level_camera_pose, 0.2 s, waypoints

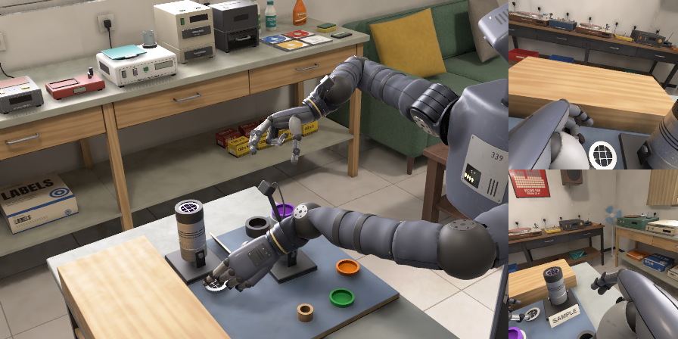R 20 599 1213, -30 73 -62, -95 -18 26, 86, tips 15 -3 125, 23 97 126, 6 97 125, -10 40 66, -21 39 59. L -102 744 962, -56 70 45, 63 0 78, 49, tips 15 -3 124, 15 -90 126, 6 -44 74, -10 -40 66, -22 -39 59. Camera 814, -2 47 88, 100 5 0
R505650553470573438405482526086t500500500i500500500m500500500r500500500l500500500 L474686490444570545563500578049t500500500i500500500m500500500r500500500l500500500

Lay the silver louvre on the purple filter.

Rm500501500r500499500 L474687491444570545563500578049r500499500l500500499
